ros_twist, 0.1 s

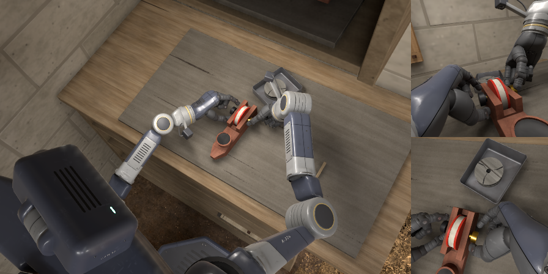R 576 24 59, -50 58 -65, 78 -3 -62, 21, tips 15 21 124, 15 72 125, 6 43 73, -10 40 64, -21 39 57. L 572 103 61, 45 -59 -67, -82 3 -57, 24, tips 15 -20 124, 15 -74 126, 7 -43 73, -10 -40 64, -22 -40 57. Base. Camera 96 -312 1165, 28 35 -89, 56 -82 -14

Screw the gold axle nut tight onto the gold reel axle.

right_twist: {linear: {x: -0.005, y: -0.001, z: 0.008}, angular: {x: -0.04, y: -1.14, z: -0.07}}
right_gripper: {position: 0.021}
right_thumb: {thumb_x: 0.000, thumb_y: 0.000, thumb_z: 0.000}
right_index: {index_x: 0.000, index_y: 0.000, index_z: 0.000}
right_middle: {middle_x: 0.000, middle_y: 0.000, middle_z: 0.000}
right_ring: {ring_x: 0.000, ring_y: 0.000, ring_z: 0.000}
right_little: {little_x: 0.000, little_y: 0.000, little_z: 0.000}
left_twist: {linear: {x: 0.003, y: 0.009, z: -0.004}, angular: {x: 0.07, y: 1.18, z: -0.05}}
left_gripper: {position: 0.024}
left_thumb: {thumb_x: 0.000, thumb_y: 0.000, thumb_z: 0.000}
left_index: {index_x: 0.000, index_y: 0.000, index_z: 0.000}
left_middle: {middle_x: 0.000, middle_y: 0.000, middle_z: 0.000}
left_ring: {ring_x: 0.000, ring_y: 0.000, ring_z: 0.000}
left_little: {little_x: 0.000, little_y: 0.000, little_z: 0.000}
cmd_vel: {linear: {x: 0.000, y: 0.000}, angular: {z: 0.00}}
